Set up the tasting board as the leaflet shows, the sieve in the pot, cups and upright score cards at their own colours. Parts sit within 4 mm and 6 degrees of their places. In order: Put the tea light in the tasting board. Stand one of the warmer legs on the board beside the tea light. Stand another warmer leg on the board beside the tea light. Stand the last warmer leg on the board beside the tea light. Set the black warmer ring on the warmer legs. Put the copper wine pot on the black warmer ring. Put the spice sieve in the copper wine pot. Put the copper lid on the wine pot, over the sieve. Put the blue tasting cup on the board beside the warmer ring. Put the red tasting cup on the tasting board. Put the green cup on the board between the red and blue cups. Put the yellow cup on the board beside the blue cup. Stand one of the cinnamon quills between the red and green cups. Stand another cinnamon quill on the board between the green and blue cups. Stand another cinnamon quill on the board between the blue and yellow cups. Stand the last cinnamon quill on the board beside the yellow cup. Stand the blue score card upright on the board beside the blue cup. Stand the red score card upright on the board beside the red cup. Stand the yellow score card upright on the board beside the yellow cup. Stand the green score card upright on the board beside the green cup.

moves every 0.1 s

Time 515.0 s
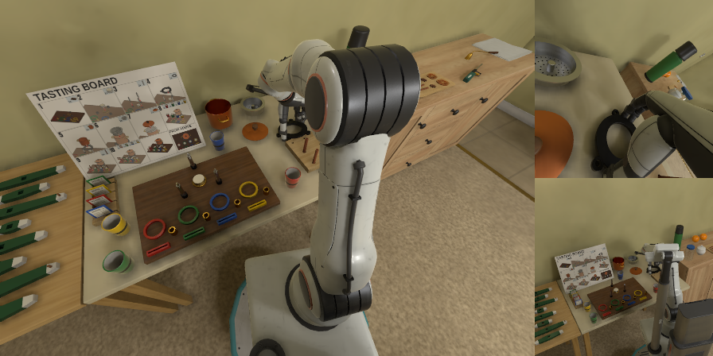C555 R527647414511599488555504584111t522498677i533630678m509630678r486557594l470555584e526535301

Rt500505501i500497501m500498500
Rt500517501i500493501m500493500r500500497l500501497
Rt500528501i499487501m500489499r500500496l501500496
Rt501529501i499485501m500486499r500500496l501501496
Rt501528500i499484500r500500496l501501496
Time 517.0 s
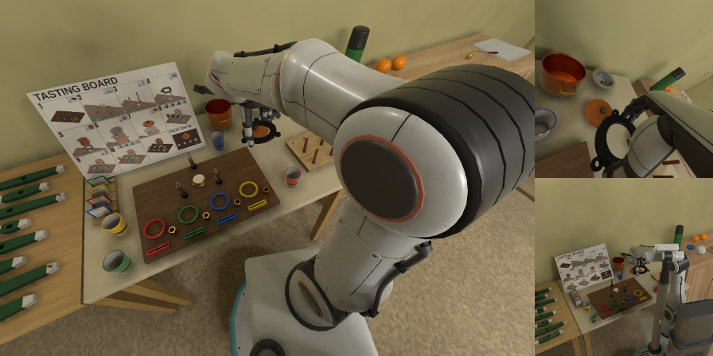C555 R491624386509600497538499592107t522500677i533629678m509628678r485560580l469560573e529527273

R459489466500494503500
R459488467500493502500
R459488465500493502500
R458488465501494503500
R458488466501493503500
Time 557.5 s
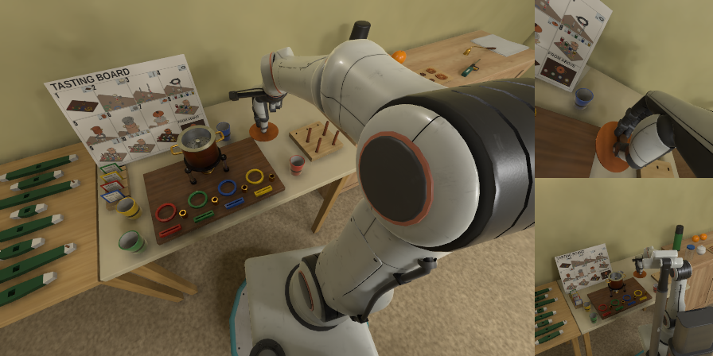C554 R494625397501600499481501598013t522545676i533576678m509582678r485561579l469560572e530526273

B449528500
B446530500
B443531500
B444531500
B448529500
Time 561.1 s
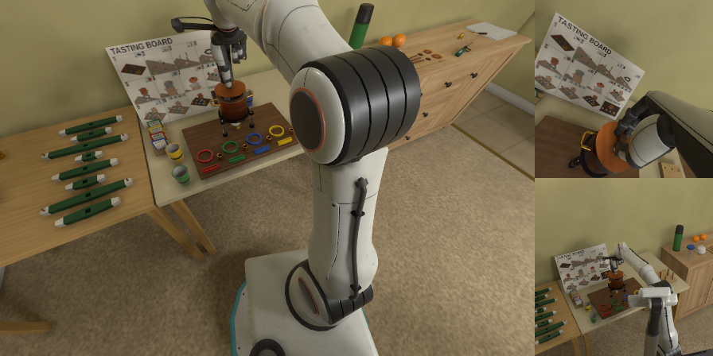C555 R463600415501600500479500598012t522545676i534575678m509582678r485561579l469560572e517536290

hold
hold
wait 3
R501503497502501500500
R500507496503501500500
R500507496
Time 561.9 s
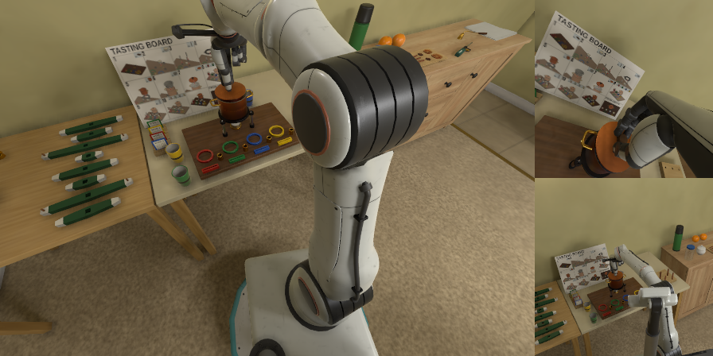C555 R463603414501600502480498598012t522545676i534575678m509582678r485561579l469560572e518535288

R500505498501500500500
R501503499
R501502499
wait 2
R501499499t499509498i499499500m500493497
Rt500503499i500499500m500497499
Rt500499500i500501500m500501500
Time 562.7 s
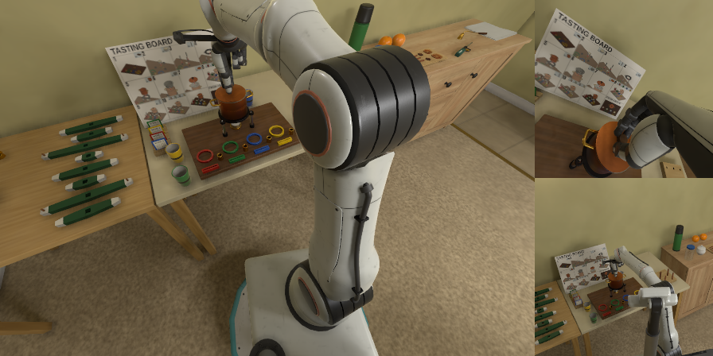C555 R462604414501600503480497598013t521545677i534576678m509582678r485561579l469560572e518535288

Rt500499500m500501500
Rt500498500i500502500m500502500
Rt500498500i500503500m500502500
Rt500495500i500508500m500507500r500499502l500499502
Rt500493500i500515500m500510499l500500504
Rt500496500i500514500r500497508l501498505
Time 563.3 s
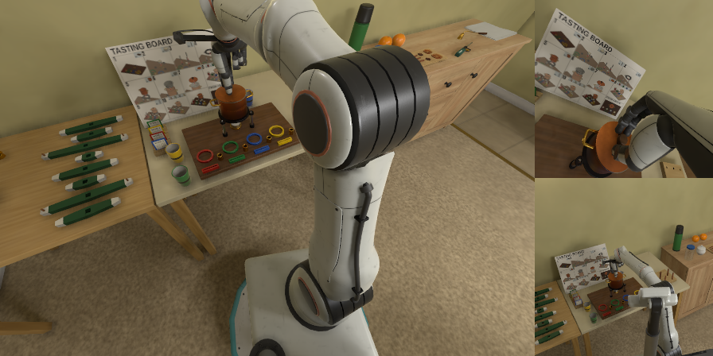C555 R462604414501600503480497598029t521538677i534586678m509591678r486560581l468559574e518535288

Rt499500500m500503500r500498506l502497508
R501497499t500502500l501497506
R501488499t500502500r500500503l500500502
R502478502t500498500i500503500m500503500r500500503l500500503
R505474515t500492500i500508500m500509500r500500503
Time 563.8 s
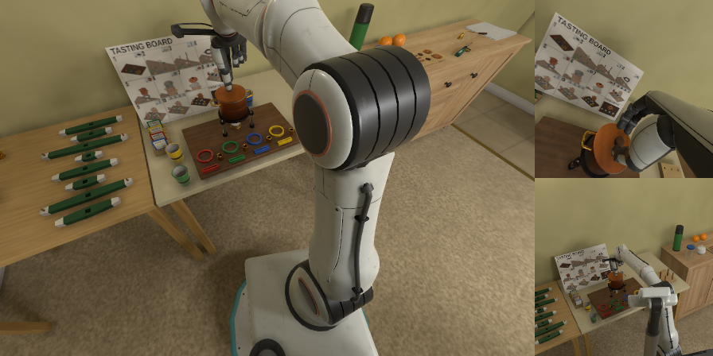C555 R463600415501600503480497598035t521538677i534595678m509595678r486558589l469557582e518535288

R508478530t500487500i500513500m500513500r500500503
R511494542499500500500t500488500i500512500m500512500r500500503l501499501
R513510549499500500500
R514519550499500501500i500503500r500499502
R514521549
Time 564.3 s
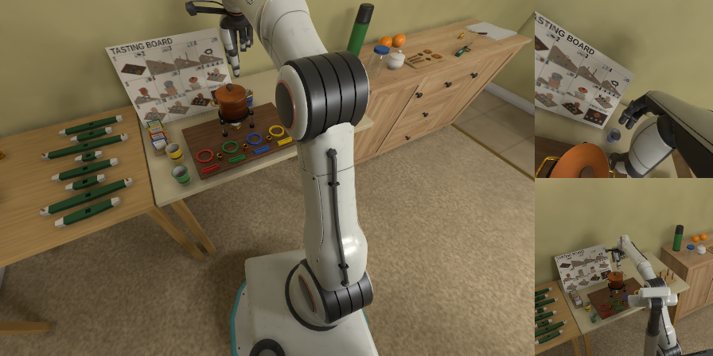C555 R468599437501600500480500598065t521523677i534610678m509610678r486557593l470555585e514545309

R513526545
R511534541501500500500
R509541533
R507546526501501501500
R505546517
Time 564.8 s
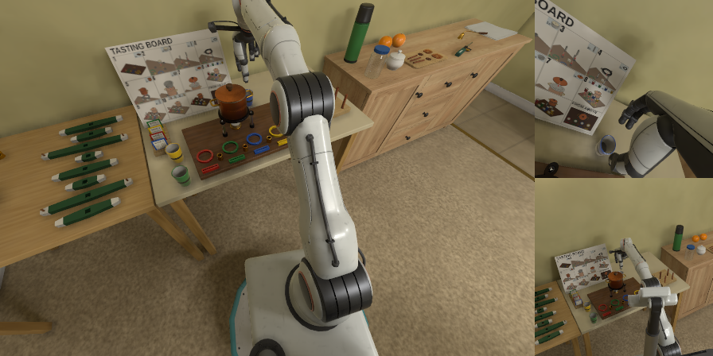C555 R473616456501600499480501598065t521523677i534610678m509610678r486557594l470555584e512562327

R503543509
R501531503
R501518500
R501509499501500500500
R501504499
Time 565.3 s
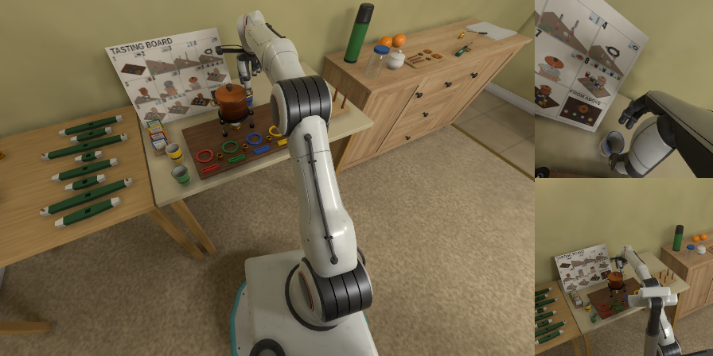C555 R474634460501600500480500598065t521523677i534610678m509610678r486557594l470555585e512564329

hold
R500499499
hold
hold
R501509499
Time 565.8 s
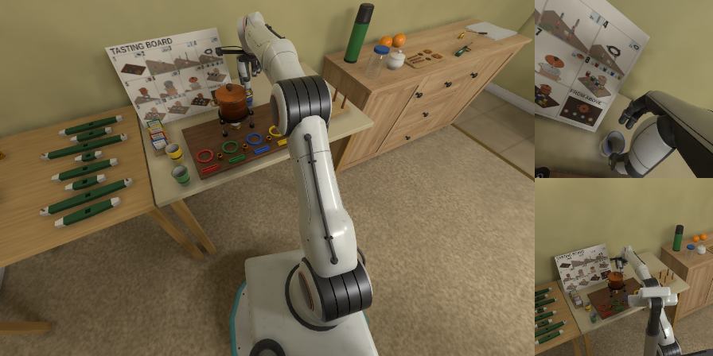C555 R474634460501600500480500598065t521523677i534610678m509610678r486557594l470555585e512564329

R501518499
R500519499
R500513499500500500500
R501508499
R501504499
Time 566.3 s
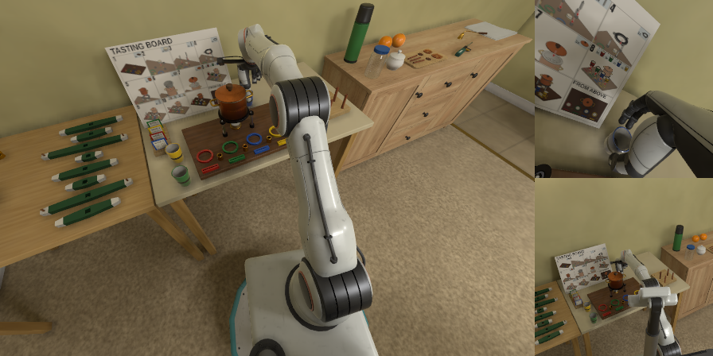C555 R474642460501600500480500598065t521523677i534610678m509610678r486557594l470555584e512565329

R501501499
hold
hold
Rt500504500i500497500m500497500
Rt500506500i500495500m500495500
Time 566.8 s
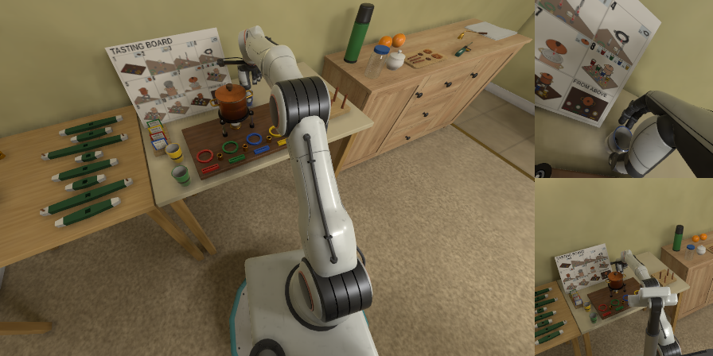C555 R474643460501600500480500598061t521525677i534608678m509608678r486557594l470555584e512565329

Rt500506500i500495500m500495500
Rt500505500i500495500m500495500
Rt500504500i500495500m500495500
Rt500504500i500495500m500495500
Rt500504500i500495500m500495500
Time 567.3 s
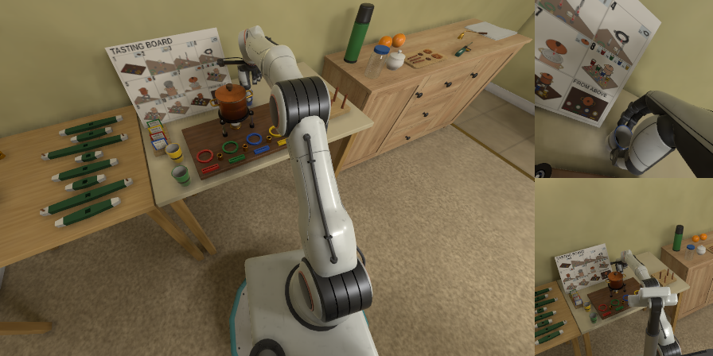C555 R474643460501600500480500598046t521532677i534600678m509600678r486557594l470555584e512565329

Rt500505500i500495500m500495500
Rt500499500i500495500m500499500
Rt500505499i499499500m500498499r500500499
Rt501510498i499498499m500496498r500500496l501501497
Rt501515497i499496499m500495498l501501496
Rr500500496l501501496
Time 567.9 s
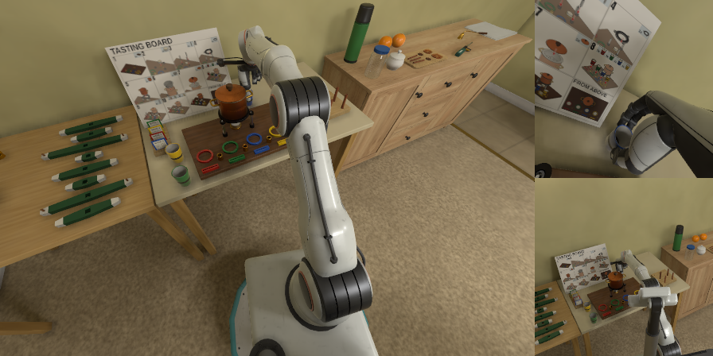C555 R474643460501600500480500598043t521534677i533598678m509598678r486557591l470556582e512565329

Ri499494498m500493498r500500496l501501496
Rr500500496
Rr500501496l500501497
Ri500494499r500501496l500501497
R500497499
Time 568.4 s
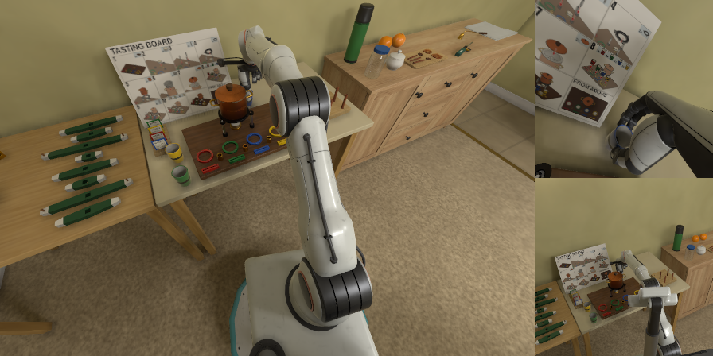C555 R474643460501600500480500598042t521534676i533598677m509598678r486557585l470557577e512565329

R500488499r500501496l500501497
R501476498
R502462495500501500500
R502453492500503500500i499494499r499502498l500501499
R502448486500505500500
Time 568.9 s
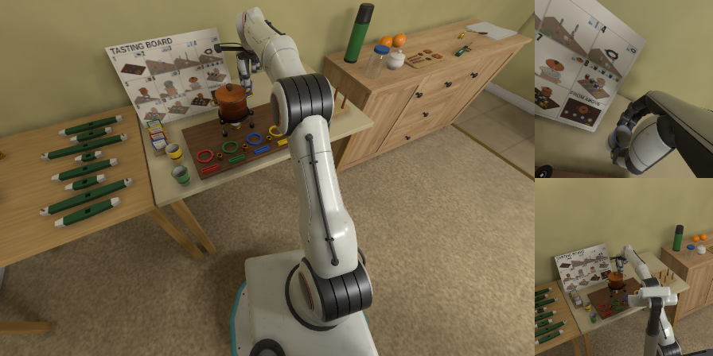C555 R474628458501600500482500598042t521534676i534597678m509598678r486559581l469559573e512561326

R503448479499506500500
R505450473499509500500r500502499
R506455468499511500500
R506459462499512499500
R507463458499514499500
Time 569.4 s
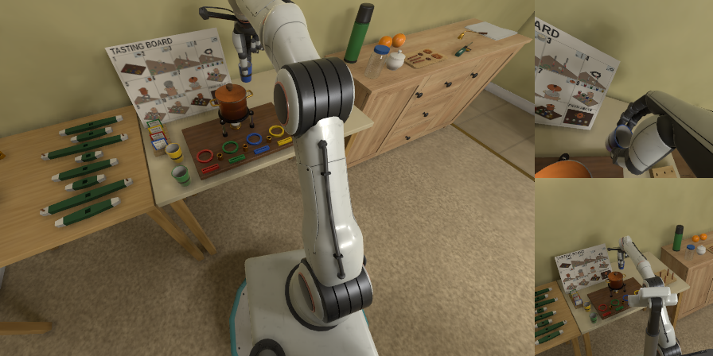C555 R476603443500600500500500600042t521534676i534597678m509598678r486561579l469560572e514548312

R507466456499515499500
R507468454499515499500
R507471452498515499500
R508476451498516499500
R508489449498517499500
